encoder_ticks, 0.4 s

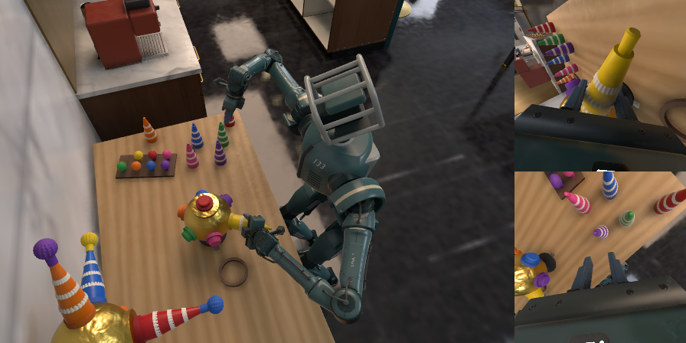R joints 118 85 -86 130 -78 102 -99, 336 -342 271, 25 0 -97, -56 -82 -14, 29. L joints 77 61 -90 125 99 -34 -143, 390 68 128, 15 -78 -61, 33 62 -71, 47. Torso joints 334. Base. Camera 529 688 1334, -17 -56 -81, -95 30 -1
3386,3020,1072,3525,1157,3214,922,29,2921,2743,1019,3468,3175,1662,419,47,334,0,0,2048

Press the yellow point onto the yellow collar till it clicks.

3374,3048,1068,3533,1116,3206,884,69,2920,2744,1019,3470,3172,1663,421,66,334,0,0,2048
